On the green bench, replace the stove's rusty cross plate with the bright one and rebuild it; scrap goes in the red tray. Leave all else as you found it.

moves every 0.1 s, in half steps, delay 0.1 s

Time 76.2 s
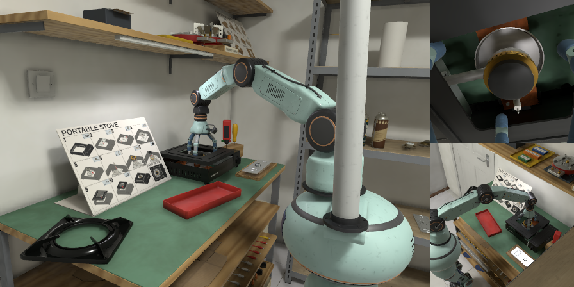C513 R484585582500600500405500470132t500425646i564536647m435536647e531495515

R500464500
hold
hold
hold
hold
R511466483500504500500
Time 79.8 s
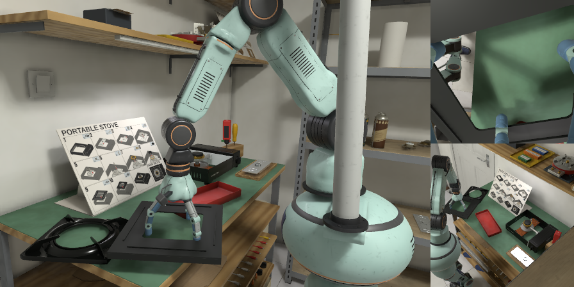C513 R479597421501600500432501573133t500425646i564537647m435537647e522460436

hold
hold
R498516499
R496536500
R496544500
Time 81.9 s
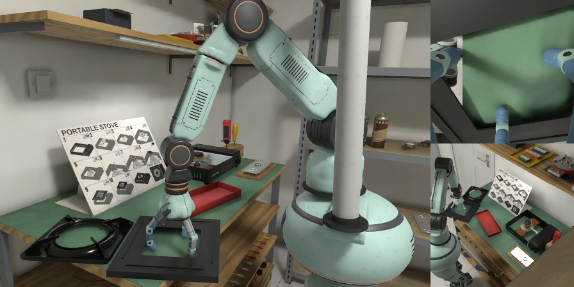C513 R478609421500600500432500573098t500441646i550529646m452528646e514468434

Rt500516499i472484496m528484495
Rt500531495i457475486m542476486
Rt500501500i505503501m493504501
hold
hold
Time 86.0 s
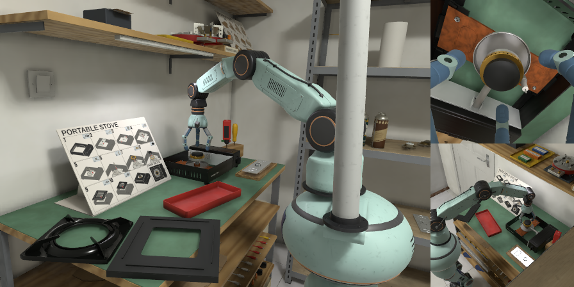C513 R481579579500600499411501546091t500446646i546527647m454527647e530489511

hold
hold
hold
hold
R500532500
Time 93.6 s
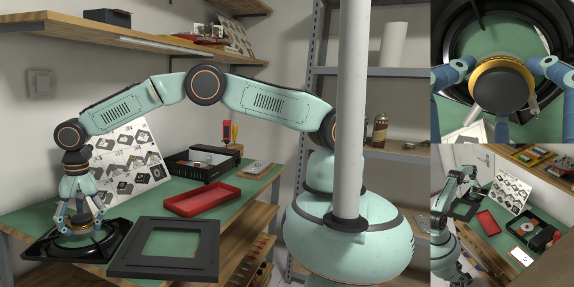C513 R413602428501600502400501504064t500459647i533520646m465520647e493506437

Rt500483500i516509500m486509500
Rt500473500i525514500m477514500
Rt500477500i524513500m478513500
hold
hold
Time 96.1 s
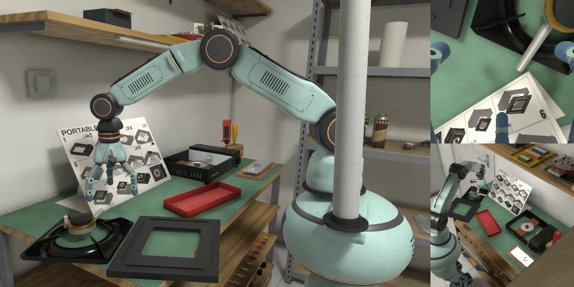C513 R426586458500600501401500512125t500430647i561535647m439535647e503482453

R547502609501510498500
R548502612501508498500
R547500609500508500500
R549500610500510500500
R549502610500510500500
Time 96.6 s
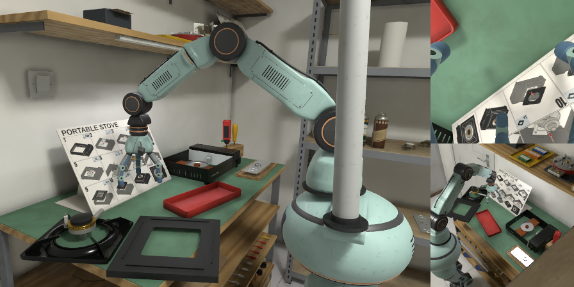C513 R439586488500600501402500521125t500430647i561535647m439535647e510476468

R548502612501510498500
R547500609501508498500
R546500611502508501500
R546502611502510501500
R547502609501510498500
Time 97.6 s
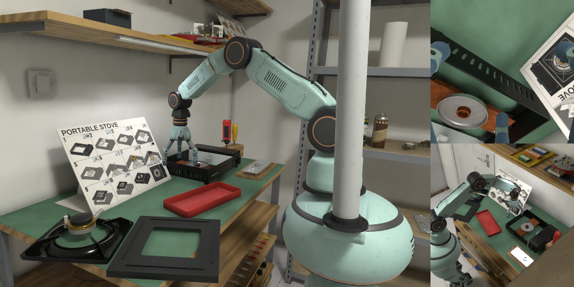C513 R466587548500600500407500537125t500430647i561535647m439535647e522481497

R547504609501508498500
R545506604503508499500
R538510587502508501500
R529512566500506500500
R515510535
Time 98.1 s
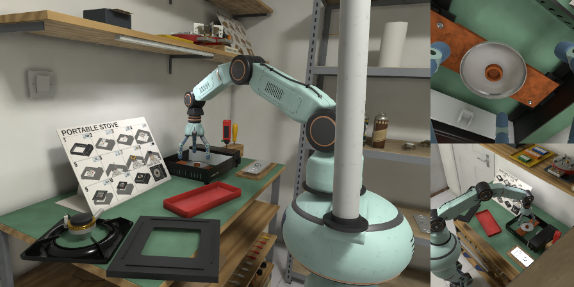C513 R479589578500600500411500545125t500430647i561535647m439535647e529497514

hold
hold
hold
hold
R499524502
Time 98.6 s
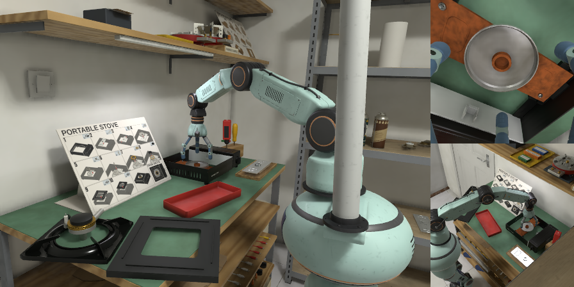C513 R481590581500600500411501546125t500430647i561535647m439535647e529498515

R500548500
R500554500
R500542500
R500524500
R500508500
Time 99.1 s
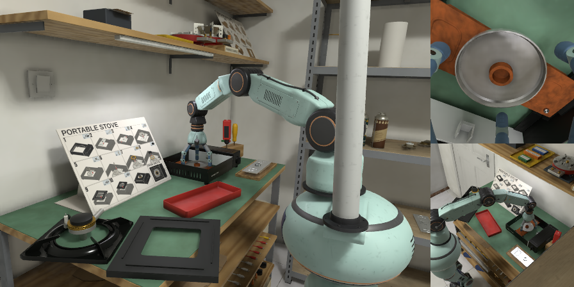C513 R481600581501600500411501546125t500430647i561535647m439535647e528504517

hold
hold
Rt500506500i496498500m504498500
hold
Ri496498500
Ri496498500m504498500
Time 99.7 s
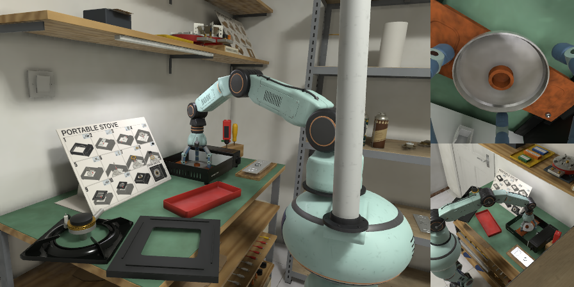C513 R481601581500600500411501546116t500435647i558533647m442533647e528504517

Ri496498500
Rt500497500i496497500m504498500
Rt500496500i496497500m504498500
Ri495497500m504498500
Ri495498500m504498500
Ri495498500m504498500
Rt500505500i497499500m502499500
Rt500511500i490494500m509495500
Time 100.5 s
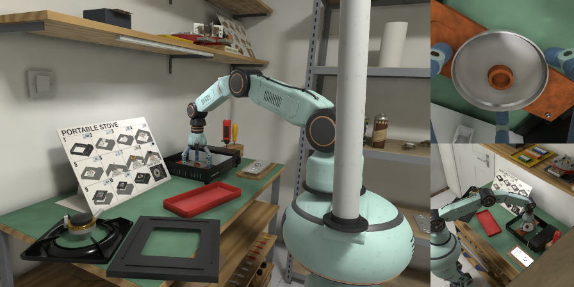C513 R480601581500600500411500546108t500432647i551529646m448530647e528504517

Rt500517500i482490499m518490499
Rt500519500i476486498m524486498
R500494500
R500484500
R500470500
R502456501i477488497
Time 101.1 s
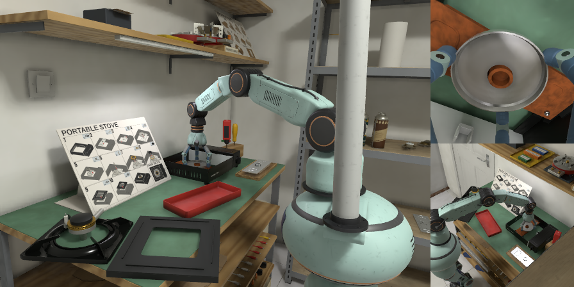C513 R480599581500600500411500546102t500437647i549528647m449529647e528503516

R502450501
R500448500
R501464498
R500482500
hold
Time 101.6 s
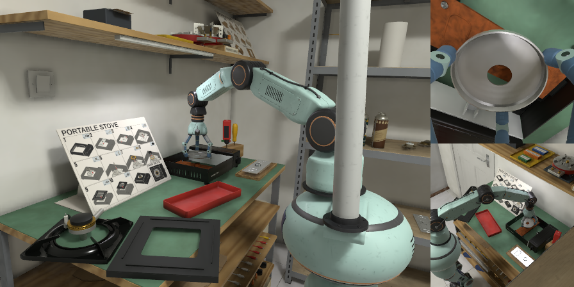C513 R481587581500600500411500546102t500437647i549528647m449529647e529497515

hold
hold
R493500467500492500500
R486502433500482500500
R482500406500474500500
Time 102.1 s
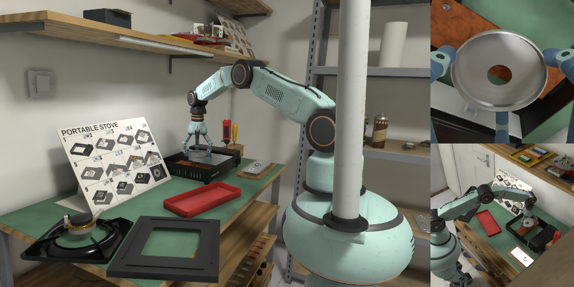C513 R480587579500600500410500543102t500437647i549528647m449529647e529495513

R479500390500468500500
R476500382500466500500
R476502382501468498500
R477502385499468497500
R477506389498468499500
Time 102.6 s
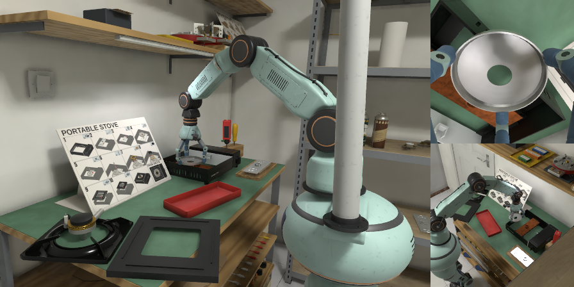C513 R474587550501600501401500517102t500437647i549528647m449529647e526477498

R482530406498472499500i477489497
R487558427498480499500
R491578462498490499500
R496584488
R500566500
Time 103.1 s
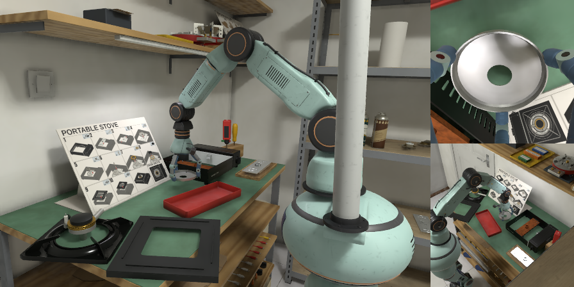C513 R469599528501600501400501495102t500437647i549528647m449529646e520477489

R501538503
R500518500
hold
R500502500
hold
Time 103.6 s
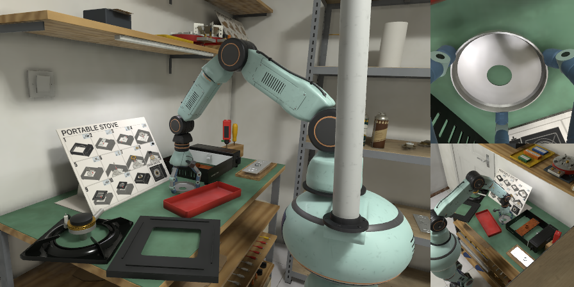C513 R469609528501600500400501495102t500437647i548528646m449529646e517483492

Rt500514500i483492499m518491499
Rt500505500i494497500m506497500
Rt500499500i501500500m499500500
Rt500497500i503502500m497501500
Rt500495500i504502500m496502500
Rt500495500i509505500m495504500
Rt500499500i510506500m497503500
Rt500502500i510506500
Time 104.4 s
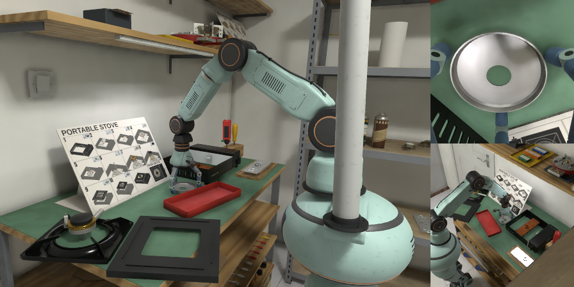C513 R469609528501600500400501495115t500431647i554531646m443532646e517483492

hold
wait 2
Ri499500500
R500498500i499499500
R500482500i498499500
R500468500i497498500
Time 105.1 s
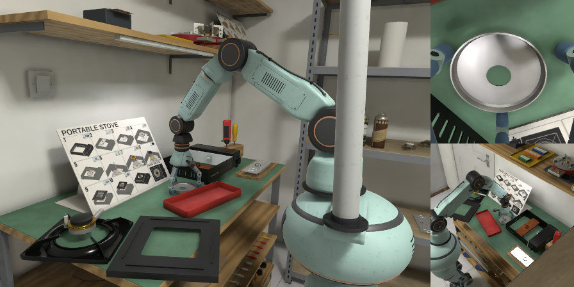C513 R469608528501600500400501495119t500434647i560535646m443533646e517483492

R500476500
hold
Ri499499500
hold
R500494500t500505500i494497500m506497500
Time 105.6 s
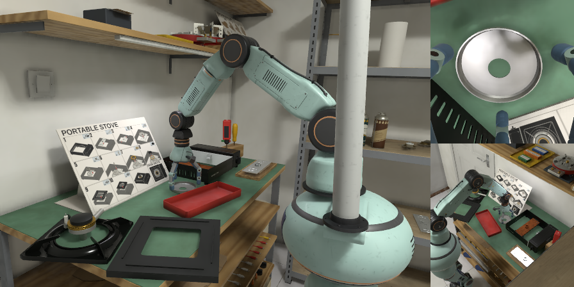C513 R469604528501600501400501495117t500434647i558533646m443533646e518480491

R502464501t500512500i489494500m511494500
R502430505500506500500i489494500m511494500
R505412521500528500500t500508500i489493500m511494500
R508404537500550500500t500504500i489494500m511494500
R510404548500564500500t500504500i490494500m510494500
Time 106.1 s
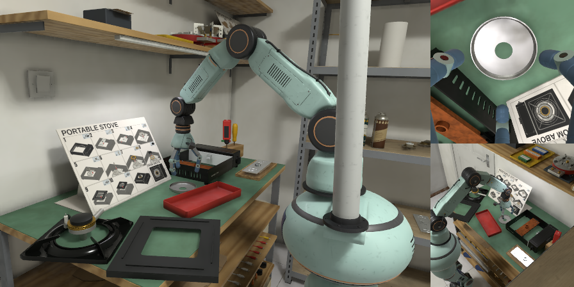C513 R470589531501600501400501509089t500446647i545526646m456526646e523473489

R510404553500570500500t500506500i496498500m504497500
R510406553500572500500t500508500i496498500m503498500
R511406551502570501500t500501500i498499500
R510414548502566501500t500504500i492495499m509495499
R509418546500560500500t500505500i499499500m501499500
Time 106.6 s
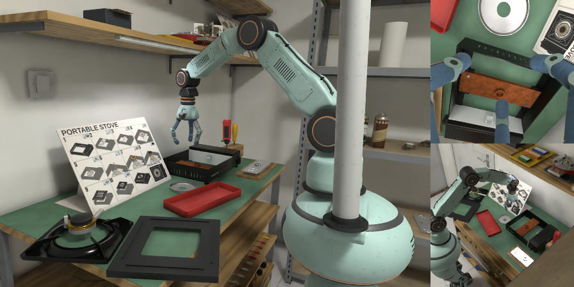C513 R473561546500600500431500572071t500452647i536521646m464521646e532466490

R508436537500548500500t500505500
R504458525500534500500t500503500
R502480511500518500500
R501494503t500501500
hold
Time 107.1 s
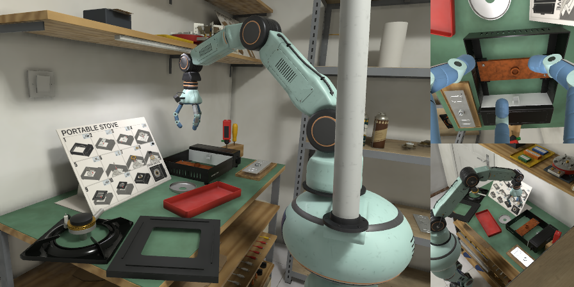C513 R474550551500600500453500588067t500457647i536521646m464520646e534466492

hold
hold
B500498500
B500494500
B500490500
B500486501
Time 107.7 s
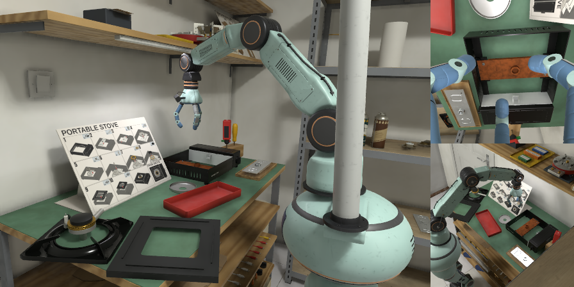C513 R475550552500600500452500588067t500458647i536521646m464520646e534466493

B499483501
B499480501
R500500500 B500476501
B500473501
B499470501
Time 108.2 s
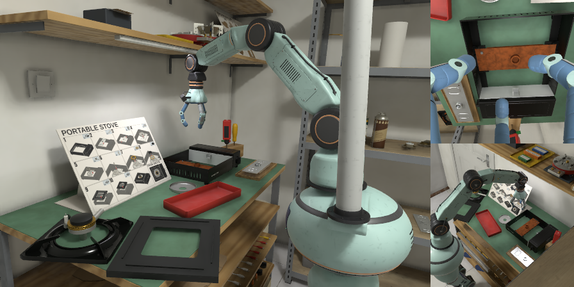C513 R480550562500600500452500588067t500458647i536521646m464520646e539466501

B499467501
B499465501
B499464501
B499463501
B500463501
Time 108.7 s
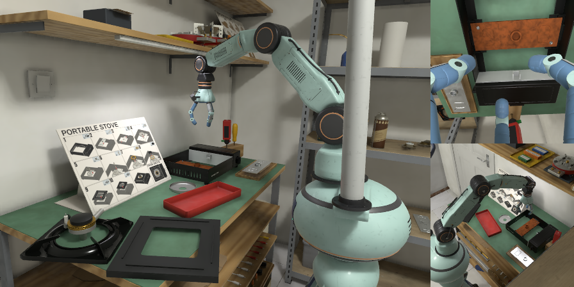C513 R489550578500600500452500588067t500458647i536521646m464520646e548466517

B500462501
B499462501
B499462502
B499463502
B499465501
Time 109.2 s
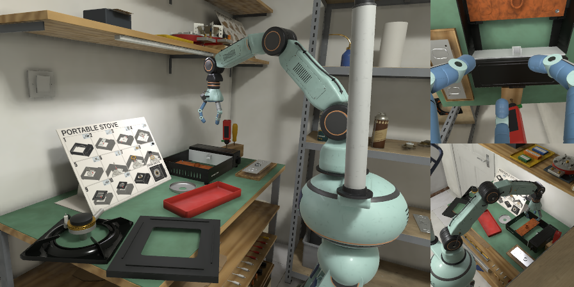C513 R498550595500600500451500587067t500458647i536521646m464520646e557466535

B499466501
B499468501
B500471501
R500500500 B500474501
B499477501
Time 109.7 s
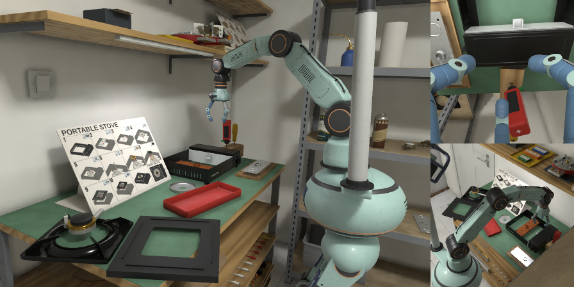C513 R507550610500600500451500587067t500458647i536521646m464520646e566466550

B499480500
B500484500
B500487501
B500491501
B500495500
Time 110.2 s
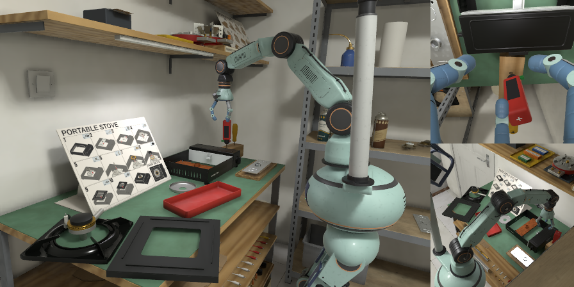C513 R511550619500600500451500587067t500458647i536521646m464520646e571466560

hold
hold
hold
hold
hold
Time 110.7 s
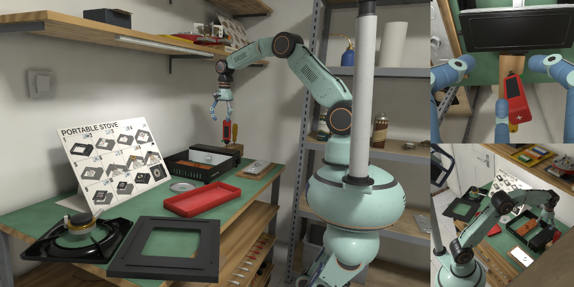C513 R511550619500600500451500587067t500458647i536521646m464520646e571466560

R509500533
R516500566500502500500
R522500591
R523500598500502500500
R522504585
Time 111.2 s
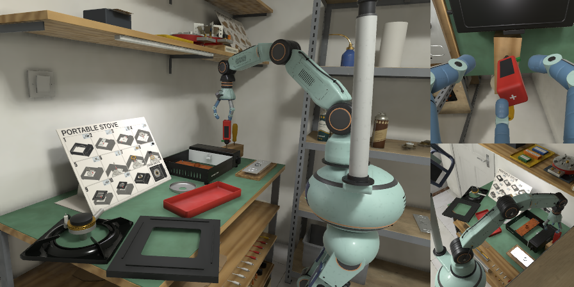C513 R515550634500600500451501587067t500458647i536521646m464520646e571472567

R516506561502502501500
R507504533
hold
hold
hold
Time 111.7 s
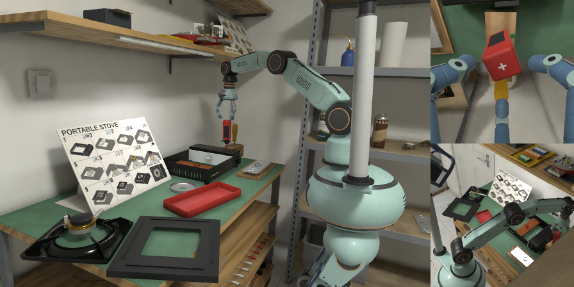C513 R518551645500600500452500588067t500458647i536521646m464521646e571481576

R499506497500480500500
R496514492500460500500
R495522490500450500500
R493530489500452500500
R496554492500468500500
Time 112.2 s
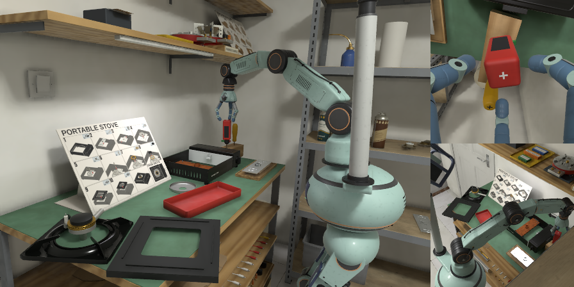C513 R517555643500600500429500571067t500458647i536521646m464520646e571481576

R499572497
R500566500
R500552500
R500526500500500500500
hold
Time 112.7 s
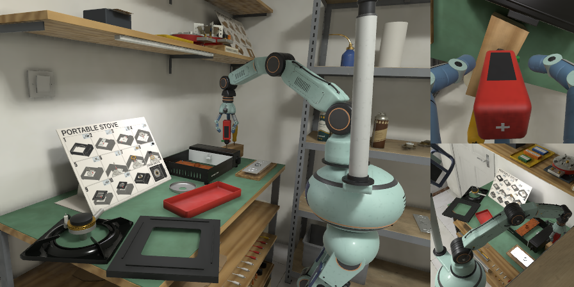C513 R517570643500600500423500564067t500458647i536521646m464520646e569484577

hold
hold
Rt500512500i490494500m510494500
hold
Rt500513500i490494500m510494500
Rt500503499i497499499m503498499
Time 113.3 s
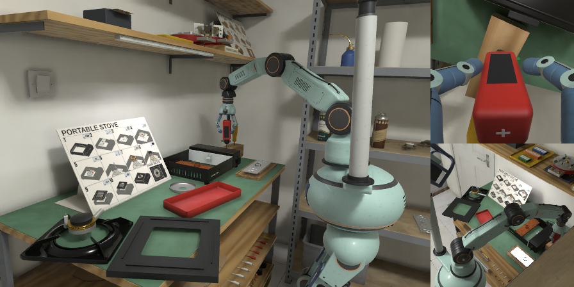C513 R517570643500600500423500564049t500467647i528516646m472516647e569484577

Rt500513495i485492494m515492494
Rt500525488i471483483m529484483
Rt500532483i464478475m536480476
hold
R498484499m533481477
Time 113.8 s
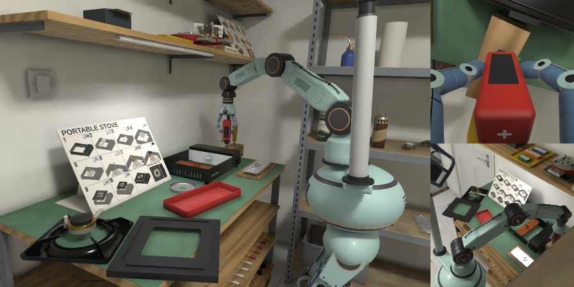C513 R517571643500600500423500564041t500471645i524516645m477513645e569484577

R498460499
R498440499
R500434500t500529485i466477476
R502436501
R502438501
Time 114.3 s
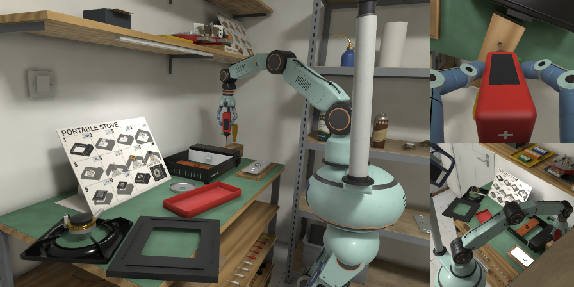C513 R516558643500600500423500564041t500471645i524516645m477514645e570481576

R501456498
R501478498
Ri467476476
hold
hold
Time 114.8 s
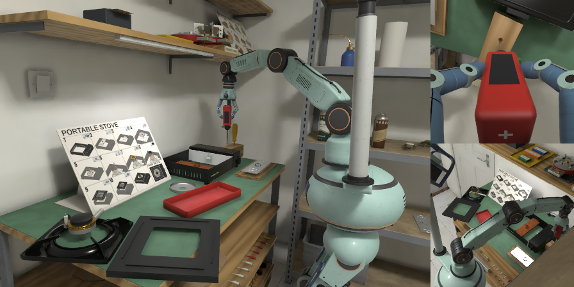C513 R517551643500600500423500564041t500471645i525516645m477514645e571479575

R514492469500504500500
R527484433500510500500
R533476406502512501500
R528480395501514503500
R500488391499516502500
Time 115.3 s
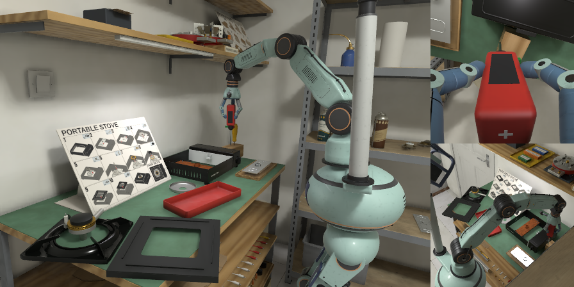C513 R522548628499600501428499569041t500471645i525516645m477514645e576466565

R470494391498514499500i467475476m532481478
R456498390500514500500
R456498390499514502500
R456498388499516502500
R456500388499516502500
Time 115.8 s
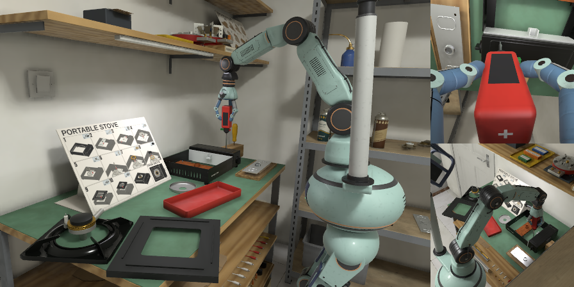C513 R512547594498600502439497580041t500471645i525515645m477514644e578453545

R456502390499514502500
R458504390499514502500
R459512397499514502500
R466524415497512501500
R479540447497506501500
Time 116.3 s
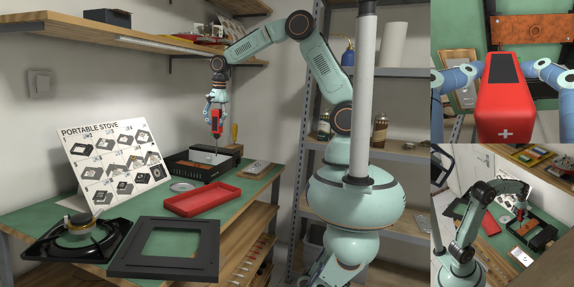C513 R502550569498600503450497586041t500471645i525515645m477514644e577451536

R492546482
R499532497
hold
hold
Rt500530485i467475475m531481479
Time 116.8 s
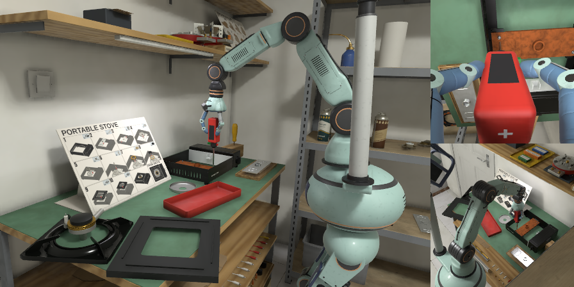C513 R500558564497600502451497587041t500471645i525515645m477514644e573453535

hold
hold
R499508497
R498520493
R500520496
R501516498
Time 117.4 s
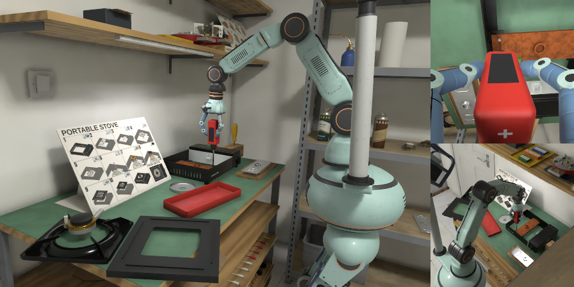C513 R499561563497600502451497587041t500470645i526515645m478514644e572454535

R502512501
R500510500i466475475m530481480
R500508500
R500508500
R500508500
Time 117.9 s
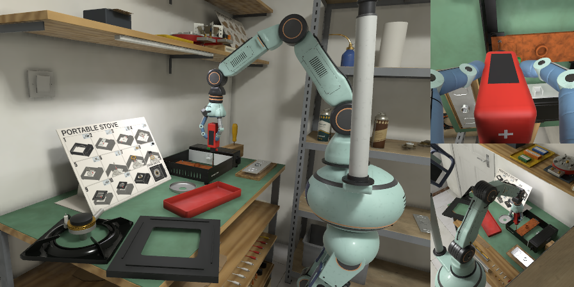C513 R499564563497600502451497587041t500471645i525515645m477514644e570455535

R500510500
hold
R502510501500500500500
hold
Rt500531484m529481481
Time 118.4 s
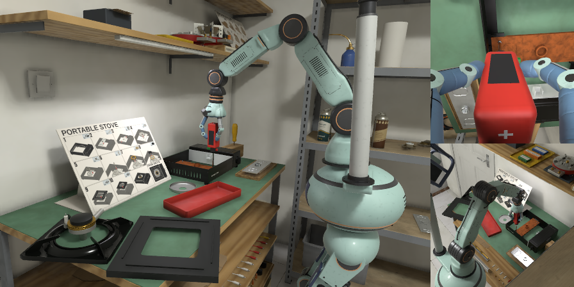C513 R500564563497600502451497587040t500470645i525515645m478513644e570455536

hold
hold
hold
R500510500
R500508500
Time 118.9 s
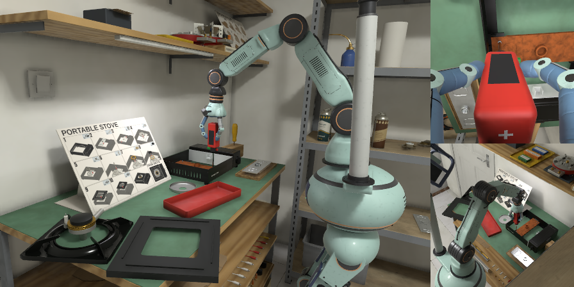C513 R500564563497600502451497587040t500471645i525515645m477513644e571455535

R499508502
R499508502
Ri466474474m529482482
hold
hold
